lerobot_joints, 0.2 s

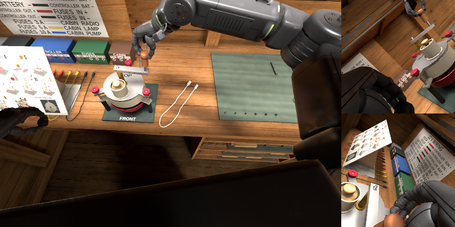R joints 90 32 -84 100 80 -54 22, 540 15 1121, 1 13 -99, 64 76 10, 23, tips 11 21 104, 20 56 105, 5 58 105, -9 36 47, -18 35 43. L joints 79 112 -103 128 137 -13 -64, 383 360 1031, 37 -22 -90, -78 46 -43, 19, tips 13 -23 104, 19 -55 105, 5 -53 106, -9 -36 47, -18 -35 43. Torso joints 791. Base. Camera 119 -8 1444, 49 -8 -87, -15 -99 0
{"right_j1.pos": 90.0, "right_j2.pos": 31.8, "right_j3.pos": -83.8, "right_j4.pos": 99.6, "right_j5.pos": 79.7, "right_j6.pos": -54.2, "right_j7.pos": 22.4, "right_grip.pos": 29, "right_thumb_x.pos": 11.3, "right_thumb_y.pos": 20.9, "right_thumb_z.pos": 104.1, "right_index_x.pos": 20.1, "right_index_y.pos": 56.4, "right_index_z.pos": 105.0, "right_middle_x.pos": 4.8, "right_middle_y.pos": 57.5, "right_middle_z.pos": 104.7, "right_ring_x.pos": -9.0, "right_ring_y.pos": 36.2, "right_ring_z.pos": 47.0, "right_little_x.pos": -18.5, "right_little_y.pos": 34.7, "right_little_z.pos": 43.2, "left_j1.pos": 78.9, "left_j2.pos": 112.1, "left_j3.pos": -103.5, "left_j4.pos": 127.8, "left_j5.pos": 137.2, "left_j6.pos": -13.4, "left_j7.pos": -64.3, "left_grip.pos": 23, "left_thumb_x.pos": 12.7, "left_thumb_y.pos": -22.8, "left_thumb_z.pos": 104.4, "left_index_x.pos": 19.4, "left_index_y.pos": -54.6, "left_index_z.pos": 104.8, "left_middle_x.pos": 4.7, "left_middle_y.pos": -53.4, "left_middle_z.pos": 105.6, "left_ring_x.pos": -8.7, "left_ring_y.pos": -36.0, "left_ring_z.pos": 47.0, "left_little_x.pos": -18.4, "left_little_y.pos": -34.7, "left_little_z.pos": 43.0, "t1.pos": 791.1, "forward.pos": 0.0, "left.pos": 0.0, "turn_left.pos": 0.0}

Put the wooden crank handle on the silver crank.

{"right_j1.pos": 89.1, "right_j2.pos": 31.4, "right_j3.pos": -84.6, "right_j4.pos": 99.8, "right_j5.pos": 77.7, "right_j6.pos": -53.6, "right_j7.pos": 23.3, "right_grip.pos": 11, "right_thumb_x.pos": 12.3, "right_thumb_y.pos": 29.2, "right_thumb_z.pos": 102.2, "right_index_x.pos": 19.2, "right_index_y.pos": 51.2, "right_index_z.pos": 103.5, "right_middle_x.pos": 4.8, "right_middle_y.pos": 54.6, "right_middle_z.pos": 103.8, "right_ring_x.pos": -9.1, "right_ring_y.pos": 36.3, "right_ring_z.pos": 46.6, "right_little_x.pos": -18.2, "right_little_y.pos": 34.7, "right_little_z.pos": 43.2, "left_j1.pos": 78.9, "left_j2.pos": 112.1, "left_j3.pos": -103.5, "left_j4.pos": 127.8, "left_j5.pos": 137.2, "left_j6.pos": -13.4, "left_j7.pos": -64.3, "left_grip.pos": 5, "left_thumb_x.pos": 13.1, "left_thumb_y.pos": -34.9, "left_thumb_z.pos": 101.3, "left_index_x.pos": 18.6, "left_index_y.pos": -48.0, "left_index_z.pos": 103.0, "left_middle_x.pos": 5.2, "left_middle_y.pos": -47.2, "left_middle_z.pos": 103.7, "left_ring_x.pos": -9.0, "left_ring_y.pos": -35.4, "left_ring_z.pos": 46.5, "left_little_x.pos": -18.1, "left_little_y.pos": -34.7, "left_little_z.pos": 43.1, "t1.pos": 791.1, "forward.pos": -0.1, "left.pos": 0.0, "turn_left.pos": 0.0}
